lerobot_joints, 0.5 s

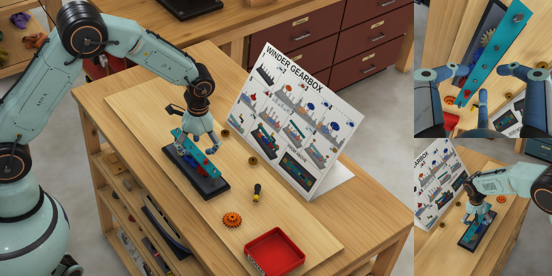R joints 20 26 100 4 47 -15, 457 -172 95, -1 1 -100, 99 -13 -1, 55, tips 0 -36 137, 30 18 137, -31 18 137. Torso joints 279. Base. Camera -288 -1022 1222, 49 53 -69, 75 -66 2
{"j1.pos": 20.4, "j2.pos": 26.0, "j3.pos": 100.4, "j4.pos": 4.0, "j5.pos": 46.9, "j6.pos": -15.3, "grip.pos": 39, "thumb_x.pos": 0.0, "thumb_y.pos": -36.0, "thumb_z.pos": 137.2, "index_x.pos": 30.4, "index_y.pos": 17.6, "index_z.pos": 136.9, "middle_x.pos": -30.7, "middle_y.pos": 17.9, "middle_z.pos": 136.7, "t1.pos": 278.7, "forward.pos": 0.0, "left.pos": 0.0, "turn_left.pos": 0.0}

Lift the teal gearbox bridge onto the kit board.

{"j1.pos": 20.3, "j2.pos": 27.4, "j3.pos": 100.7, "j4.pos": 4.1, "j5.pos": 45.4, "j6.pos": -15.4, "grip.pos": 37, "thumb_x.pos": 0.0, "thumb_y.pos": -34.5, "thumb_z.pos": 136.2, "index_x.pos": 28.0, "index_y.pos": 16.2, "index_z.pos": 135.0, "middle_x.pos": -28.3, "middle_y.pos": 16.5, "middle_z.pos": 134.8, "t1.pos": 278.7, "forward.pos": -0.2, "left.pos": 0.2, "turn_left.pos": 0.0}
